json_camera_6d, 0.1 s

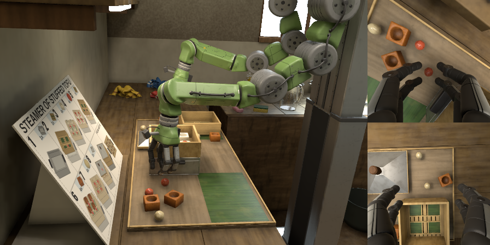R -52 -115 1578, -33 90 29, -11 -34 94, 119, tips 18 -67 147, 18 67 147, -18 67 147, -18 -67 147. L -73 148 1075, -16 95 25, -60 -30 74, 29, tips 19 23 146, 18 -22 146, -18 -22 146, -18 22 146. Base. Camera 1369, 4 -94 -34
{"right": {"position": [-0.052, -0.115, 1.578], "rotation": [-0.937, -0.282, -0.207, -0.106, -0.336, 0.936], "gripper": 0.119, "thumb": [0.018, -0.067, 0.147], "index": [0.018, 0.067, 0.147], "middle": [-0.018, 0.067, 0.147], "ring": [-0.018, -0.067, 0.147]}, "left": {"position": [-0.073, 0.148, 1.075], "rotation": [-0.784, 0.034, -0.620, -0.600, -0.298, 0.743], "gripper": 0.029, "thumb": [0.019, 0.023, 0.146], "index": [0.018, -0.022, 0.146], "middle": [-0.018, -0.022, 0.146], "ring": [-0.018, 0.022, 0.146]}, "base": [0.000, 0.000, 0.000]}

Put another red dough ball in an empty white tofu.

{"right": {"position": [-0.052, -0.115, 1.578], "rotation": [-0.937, -0.281, -0.207, -0.106, -0.337, 0.935], "gripper": 0.118, "thumb": [0.018, -0.066, 0.147], "index": [0.018, 0.067, 0.147], "middle": [-0.018, 0.067, 0.147], "ring": [-0.018, -0.067, 0.147]}, "left": {"position": [-0.075, 0.159, 1.079], "rotation": [-0.784, 0.028, -0.621, -0.600, -0.292, 0.745], "gripper": 0.031, "thumb": [0.019, 0.024, 0.147], "index": [0.018, -0.023, 0.147], "middle": [-0.018, -0.023, 0.146], "ring": [-0.018, 0.023, 0.146]}, "base": [0.000, 0.000, 0.000]}
